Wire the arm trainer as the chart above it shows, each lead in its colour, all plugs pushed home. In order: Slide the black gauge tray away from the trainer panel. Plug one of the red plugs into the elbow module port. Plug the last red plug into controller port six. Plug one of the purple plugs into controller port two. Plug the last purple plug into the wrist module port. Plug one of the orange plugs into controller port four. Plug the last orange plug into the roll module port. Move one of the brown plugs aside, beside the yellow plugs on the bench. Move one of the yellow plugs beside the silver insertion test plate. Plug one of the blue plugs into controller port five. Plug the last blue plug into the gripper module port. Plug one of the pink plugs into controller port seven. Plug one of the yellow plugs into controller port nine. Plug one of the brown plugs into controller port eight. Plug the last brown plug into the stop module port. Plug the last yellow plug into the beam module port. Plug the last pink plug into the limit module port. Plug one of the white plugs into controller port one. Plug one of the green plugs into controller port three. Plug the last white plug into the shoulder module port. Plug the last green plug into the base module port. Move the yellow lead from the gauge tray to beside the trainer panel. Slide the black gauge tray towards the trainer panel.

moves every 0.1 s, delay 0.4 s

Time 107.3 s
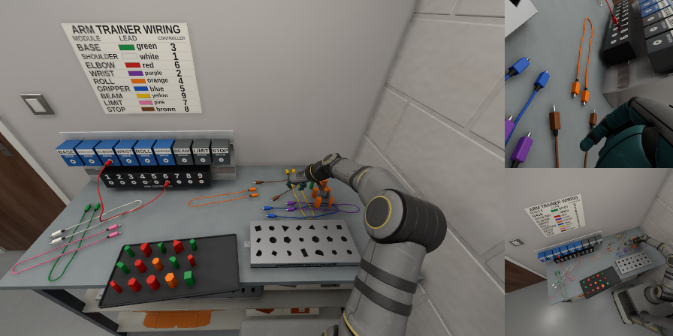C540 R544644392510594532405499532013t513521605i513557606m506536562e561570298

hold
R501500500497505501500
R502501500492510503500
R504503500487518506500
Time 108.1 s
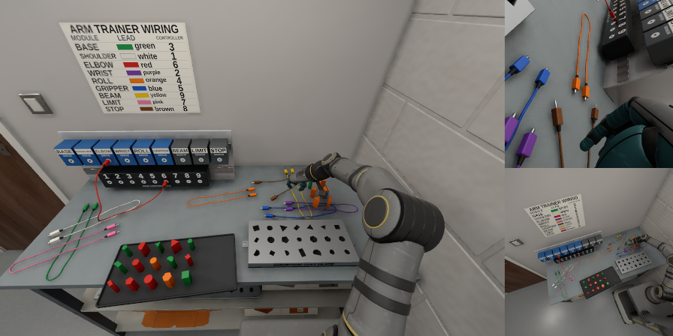C540 R545644391510596525409499541013t513521605i513557606m506536562e560570299

R512510501480536521500
R512511500482535523500
R513512499485535524500
R513512499488535526500
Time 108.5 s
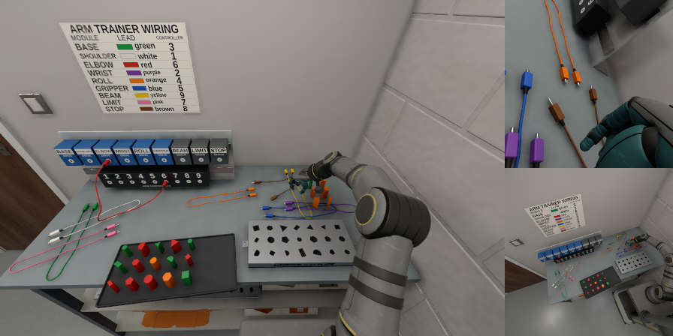C540 R547647391498600500429499570013t513521605i513557606m506536562e559572302

R514512498490535526500
R513512497493533526500
R511511497495530524500
R509509497498524519500
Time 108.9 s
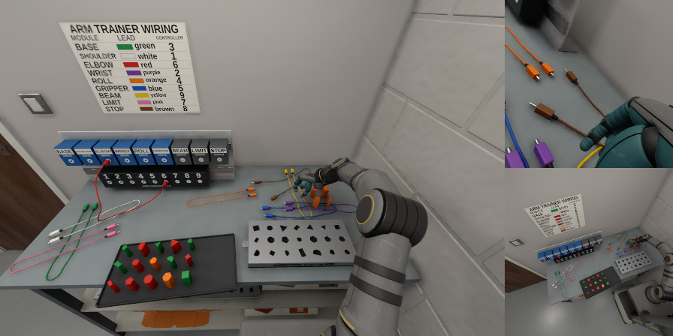C540 R550651390469594488462499593013t513521605i513557606m506536562e562575303

R506506498499518514500
R504504499500510508500
R502502499500505504500
hold
